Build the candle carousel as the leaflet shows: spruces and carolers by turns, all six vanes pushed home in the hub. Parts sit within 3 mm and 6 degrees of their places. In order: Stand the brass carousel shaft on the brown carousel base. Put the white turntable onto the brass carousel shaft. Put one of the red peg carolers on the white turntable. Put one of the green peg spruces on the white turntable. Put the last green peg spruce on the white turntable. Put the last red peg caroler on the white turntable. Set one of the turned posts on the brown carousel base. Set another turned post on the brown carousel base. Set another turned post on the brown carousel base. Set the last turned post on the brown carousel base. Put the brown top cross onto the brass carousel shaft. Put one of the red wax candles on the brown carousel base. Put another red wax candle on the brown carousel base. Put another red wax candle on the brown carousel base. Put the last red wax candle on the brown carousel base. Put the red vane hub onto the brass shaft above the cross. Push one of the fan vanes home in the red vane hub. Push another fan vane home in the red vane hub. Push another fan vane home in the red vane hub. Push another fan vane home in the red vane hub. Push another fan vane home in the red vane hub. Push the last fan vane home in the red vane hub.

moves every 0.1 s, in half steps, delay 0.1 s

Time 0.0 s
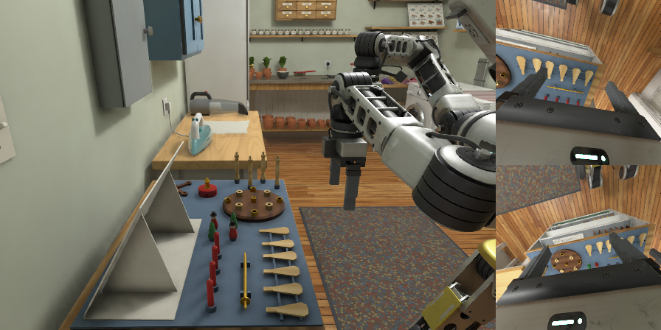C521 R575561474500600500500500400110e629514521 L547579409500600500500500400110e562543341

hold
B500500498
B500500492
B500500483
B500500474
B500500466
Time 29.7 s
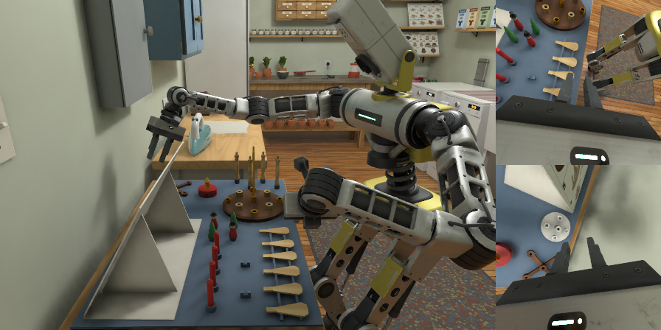C521 R424596508465589472426455450033e507563552 L532603425499570571600500501021e600587379

R500532500473526486500
R501534498475524486500 L500500500
R500532500475526486500
R500532500475526486500
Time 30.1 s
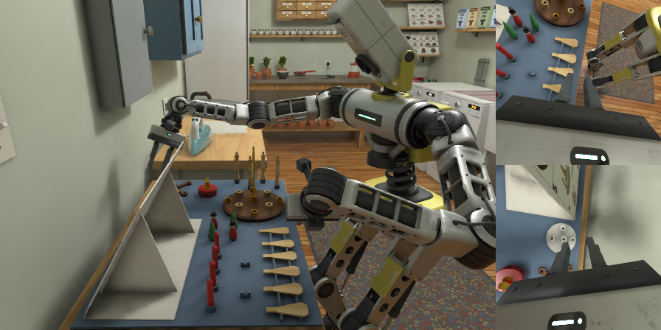C521 R423603507468586460413457477033e508569554 L532603424499571570600500501021e601586378

R498532499473524486500
R499532497473524486500
R499532497473526486500
R498532499475526486500
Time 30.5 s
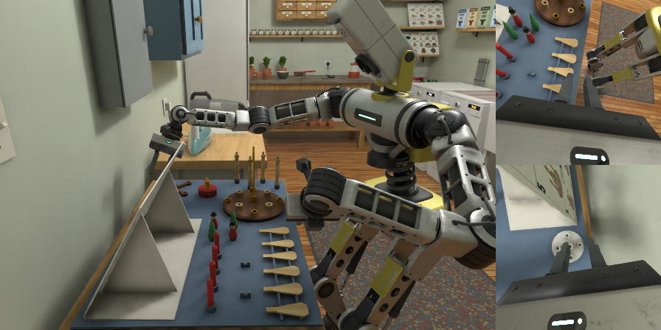C521 R423609507469582451407464499033e509573555 L532603424499571570600500501021e601586378

R498532499475526486500
R498532499473526486500
R498530499473524486500
R500530500475524486500
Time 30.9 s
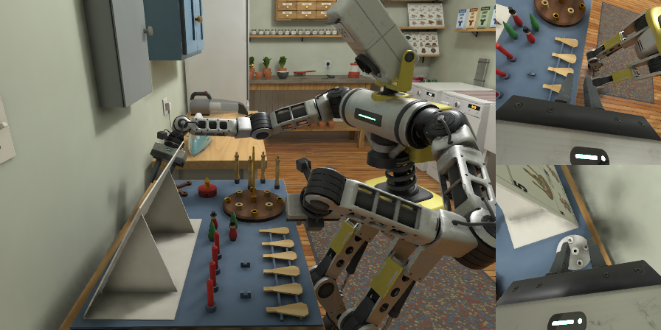C521 R423617507467574441406478525033e511580557 L532603424499571570600500501021e601586378

R498530499475526486500
R497530501475524486500
R497528501477522487500
R498522499483518489500
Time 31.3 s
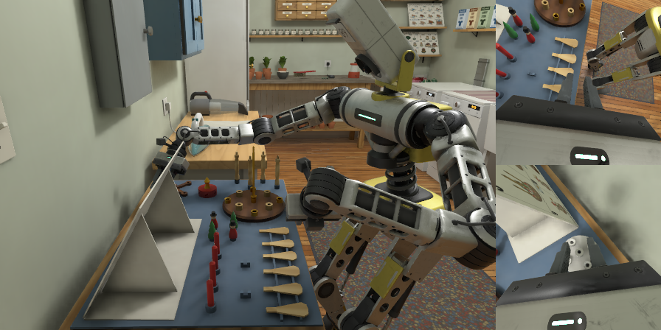C521 R422623507464567435411494544033e513585558 L532603424499571570600500501021e601586378

R498514499488512493500
R500508500
R500504500498502499500
hold
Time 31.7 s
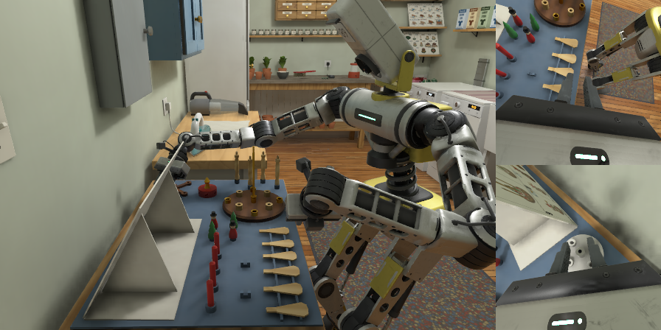C521 R422625507462564433413500549033e514587558 L532603424499571570600500501021e601586378

hold
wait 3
R503512499
R504526500
R504538501
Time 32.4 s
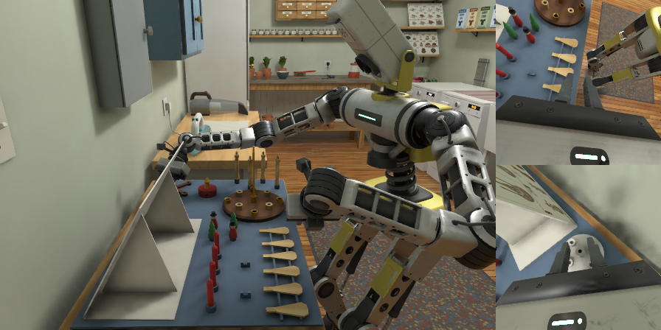C521 R423628507462564433413500550033e514588558 L532603424499571570600500501021e601586378

R502540501500498500500
R500536500
R500526500
R500514500
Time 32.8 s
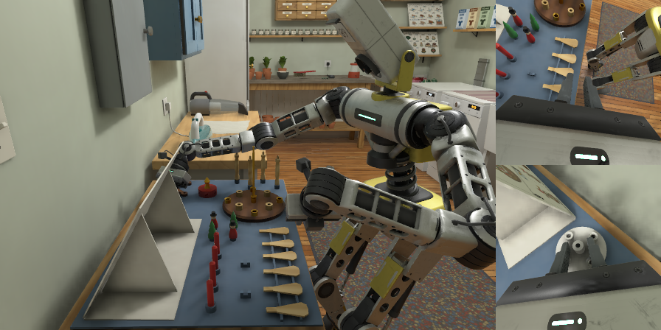C521 R423635507463564433413500549033e514588555 L532603424499571570600500501021e601586378

hold
R500500500
hold
hold
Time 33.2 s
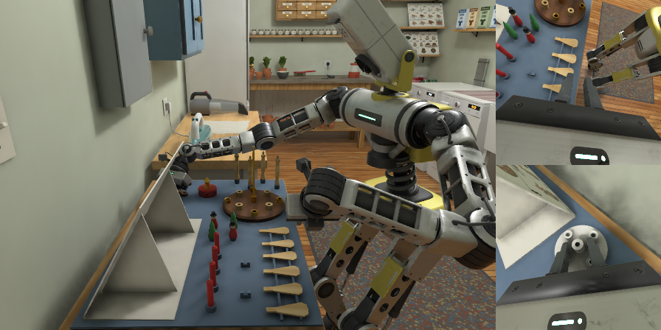C521 R423636507462564433413500549033e514588554 L532603424499571570600500501021e601586378

R500500500500500500467
hold
hold
R500500500
R500496500
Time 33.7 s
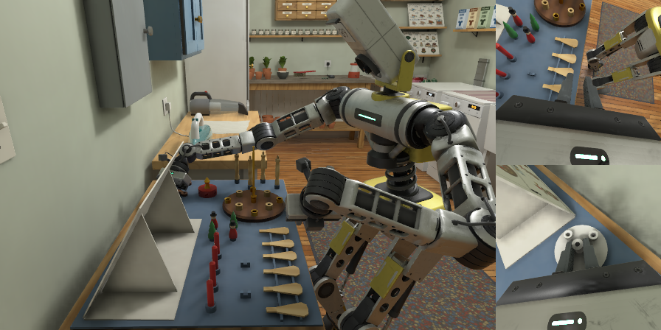C521 R423636507462564433413500549018e514588554 L532603424499571570600500501021e601586378

R500480500
R502460501500498500500
R517450496500490500500
R533448491500478500500
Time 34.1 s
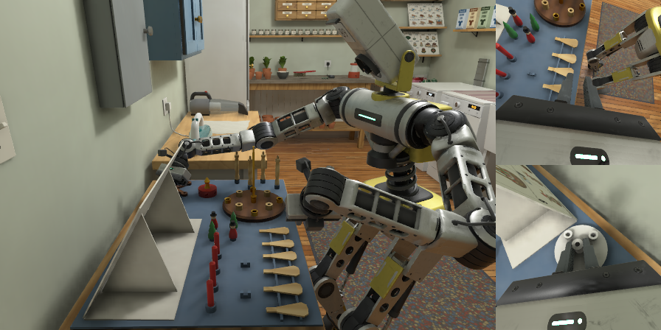C521 R424629507464564432411500546018e514588558 L532603424499571570600500501021e601586378

R547452488500468500500
R552454486500462500500e500494511
R555456484500460500500e499494504
R556456487498460499500
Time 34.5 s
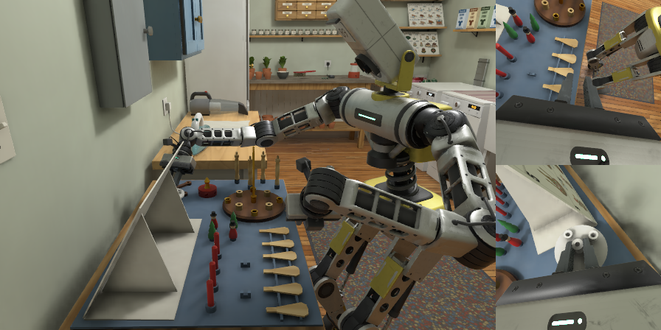C521 R435619504482564426403499522018e515588561 L532603424499571570600500501021e601586378

R556456487498462499500
R556456487500462500500
R558456488500460500500
R557456490501460498500
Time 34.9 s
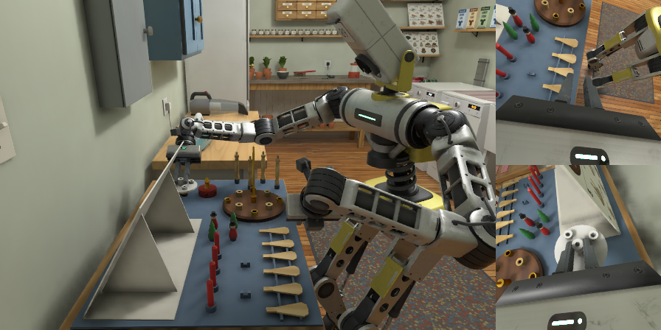C521 R445611502501564423400499498018e514586563 L532603424500571570600500501021e601586378

R557456490501460498500
R558458488500460500500
R556456489498460499500
R555456491498462499500
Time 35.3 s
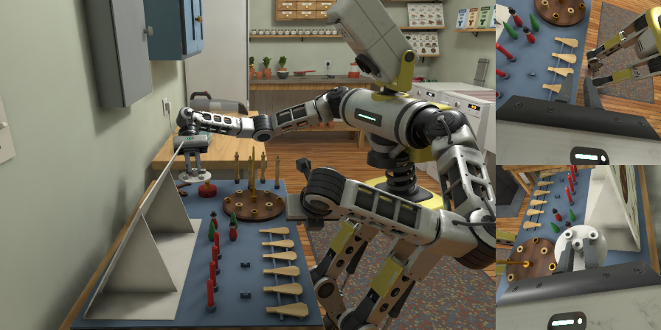C521 R459601500526564428406500466018e512581561 L532603424499571570600500501021e601586378

R555456491500462500500
R557458491500460500500e490474492
R557456491501460498500e491466496
R555456495501462498500e491464501
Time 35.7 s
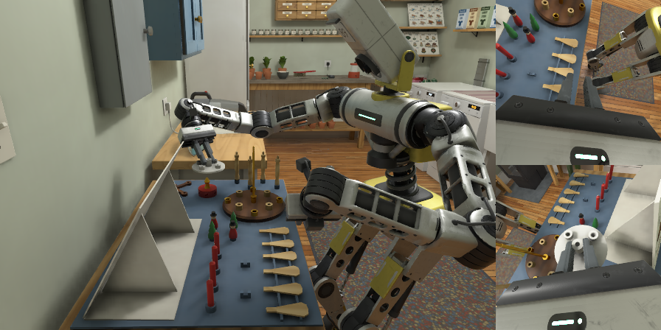C521 R471591498545564438420500441018e510576559 L532603424499571570600500501021e601586378

R553456495500462500500e492464499
R553458495498462499500e491464496
R552458494498462499500e491458496
R547462494500466500500e491450501
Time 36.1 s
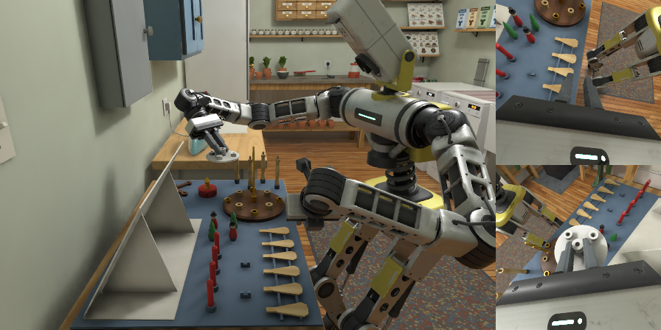C521 R483582497561564453439499421018e508568559 L532603424500571570600500501021e601586378

R536470496500474500500e493454502
R524480498501482498500e499468502
R511490500e500484500
R503496499500498500500
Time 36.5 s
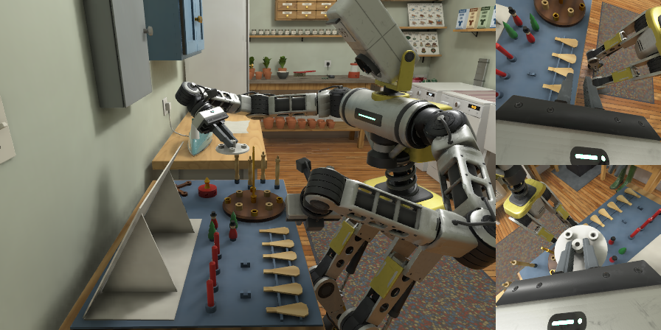C521 R488578497567564462451500413018e507561559 L532603424500571570600500501021e601586378

R500500500
hold
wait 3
R515500516e505500527
R532502534e513496561
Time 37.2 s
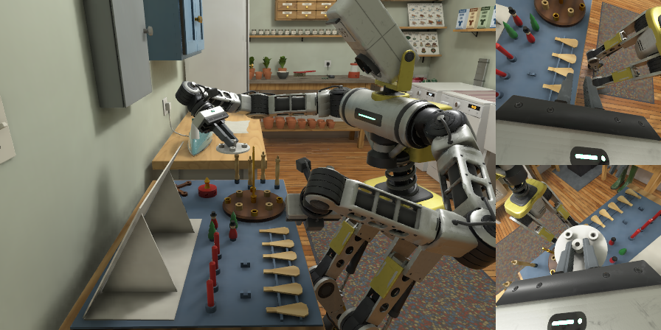C521 R489578497567564462451500413018e508561562 L532603424499571570600500501021e601585378

R552502554e522492588
R564502563e535496599
R559502559e533502581
R544506547e527502557
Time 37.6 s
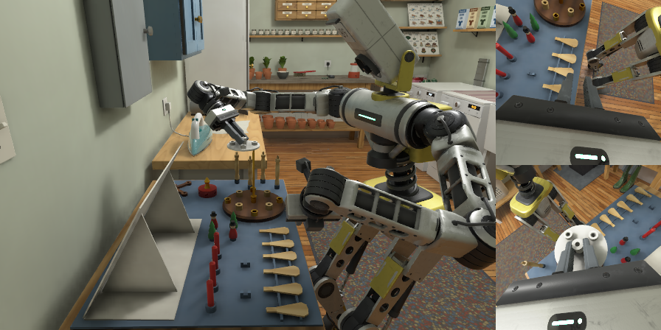C521 R500578508566564462451500413018e514560580 L532603424499571570600500501021e601585378

R524514526
R510520508
R501522498
R500522496
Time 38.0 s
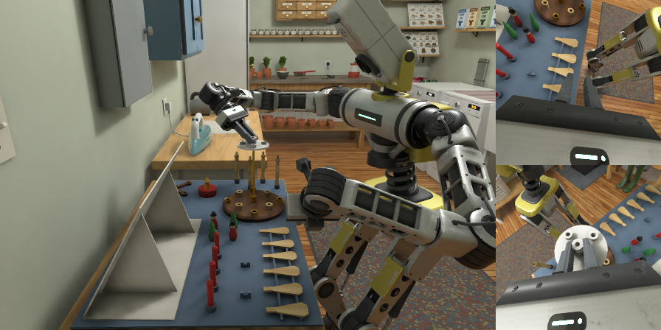C521 R504581513567564462451500413018e516561585 L532603424499571570600500501021e601586378

R500520489
R499518485
R498518489
R500522496
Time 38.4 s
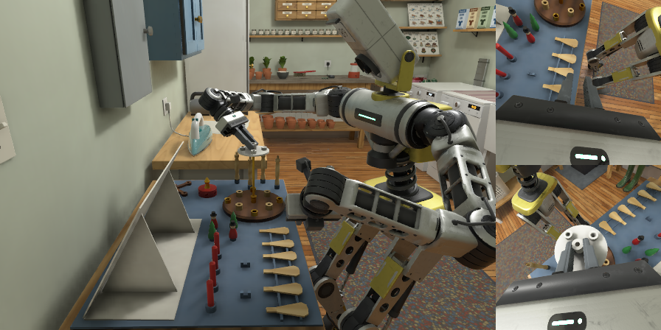C521 R504585511567564462451500413018e516563584 L532603424499571570600500501021e601586378

R500528500
R499536502
R499544502
R500548500
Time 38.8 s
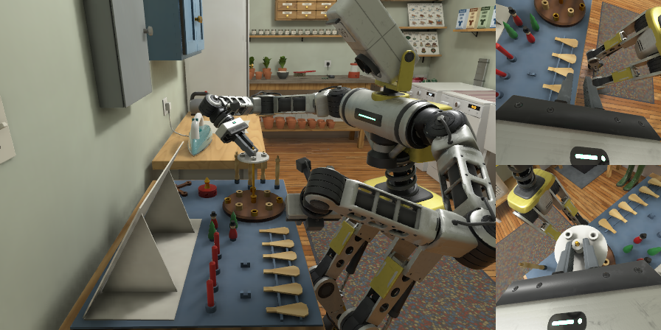C521 R504591511567564462451500413018e516565584 L532603424499571570600500501021e601586378

R500550500
R500550500
R500550500
R500548500
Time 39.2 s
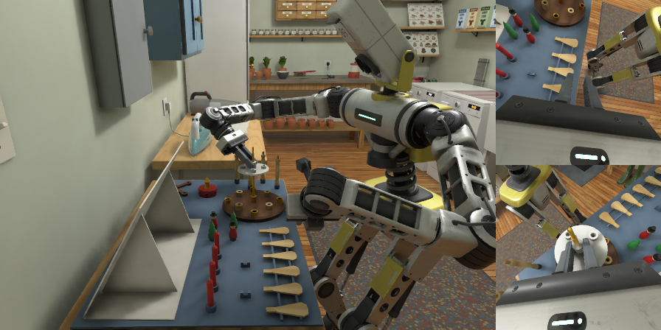C521 R504603511567564462451500413018e517570584 L532603424499571570600500501021e601586378

R500548500
R500550500
R500550500
R500550500
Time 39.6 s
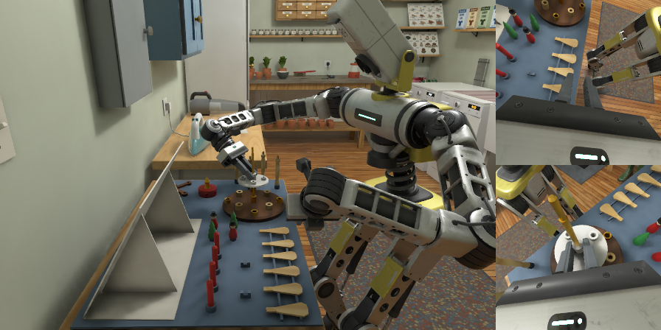C521 R504614511567564462451500413018e518574583 L532603424499571570600500501021e601586378

R498546499
R498542499
R500534500e500504496
R498524499
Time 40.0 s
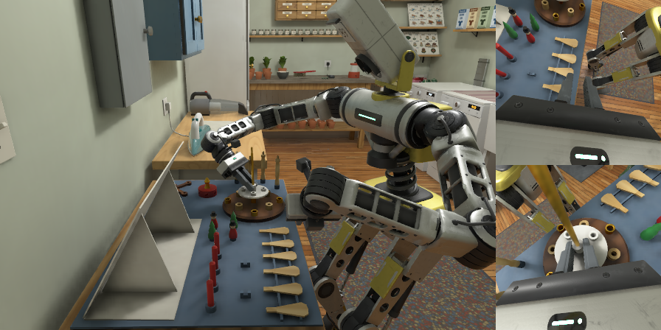C521 R504622511567564462451500413018e518577582 L532603424499571570600500501021e601586378

R498510499
R497506501
R497506501501500503500
hold
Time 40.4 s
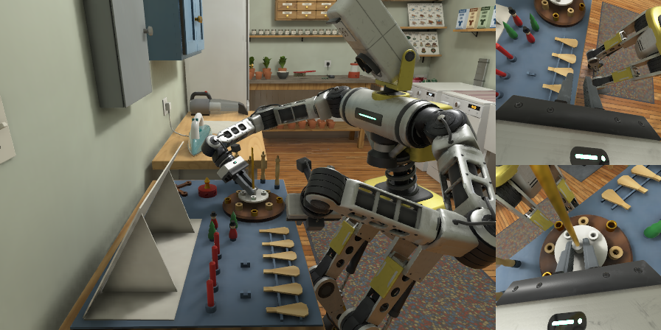C521 R504625511567563462451500413018e518577581 L532603424499571570600500501021e601585378

R497506501501500503515
R497506501501500503511
hold
hold
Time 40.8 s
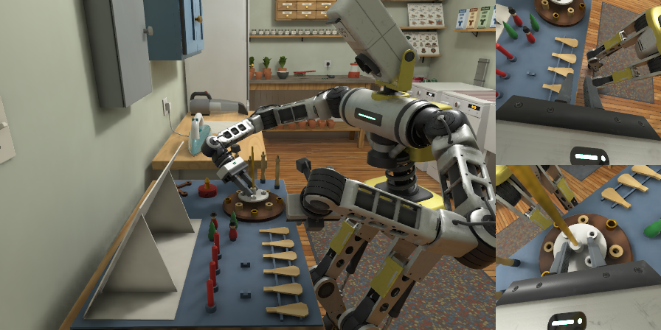C521 R504625511567564462451500413029e518577581 L532603424499571570600500501021e601585378

R499498502
R489488507
R476476512
R464468510500502500500
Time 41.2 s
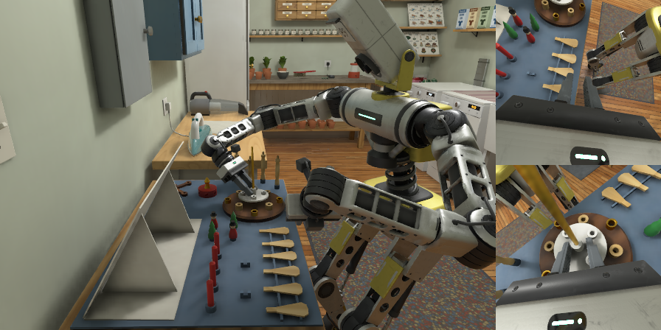C521 R502624512567564463451500413029e517576581 L532603424499571570600500501021e601585378

R457470501502506501500
R452482469503516503500
R449496436505526504500
R448504416506532507500
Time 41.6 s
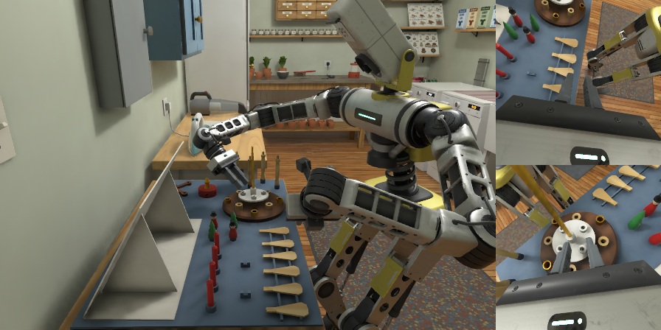C521 R493619508563566458444500417029e514575575 L532603424499571570600500501021e601585378

R448506412506534507500
R446506411506534507500
R446508411506534507500
R448508416505532508500
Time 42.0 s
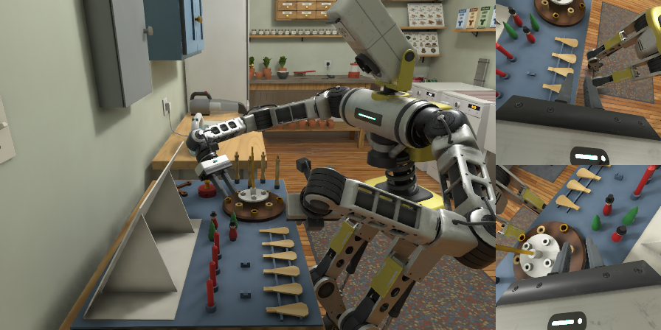C521 R483620492551570449428501430029e511575566 L532603424499571570600500501021e601585378

R454506425505528508500
R464504443504522506500
R476504461503516503500
R487502482
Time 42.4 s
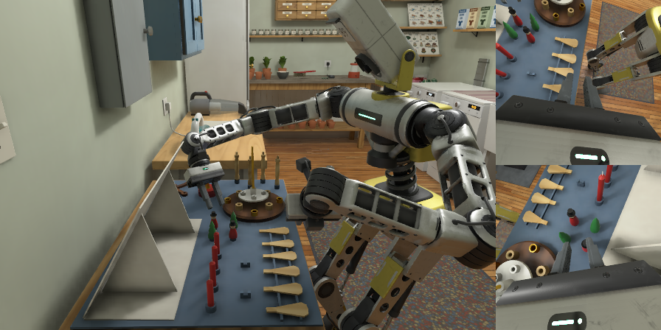C521 R474621476537574443416500446029e509574554 L532603424499571570600500501021e601585378

R496500494
hold
hold
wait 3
R500522500500500500510
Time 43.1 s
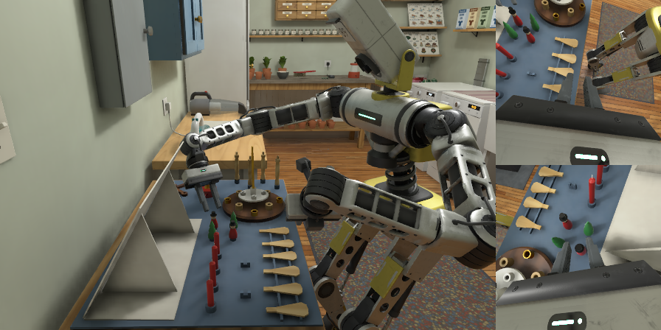C521 R473621474534574443414500449029e509574552 L532603424499571570600500501021e601585378

R502544501
R502556501
R502556501
R500548500
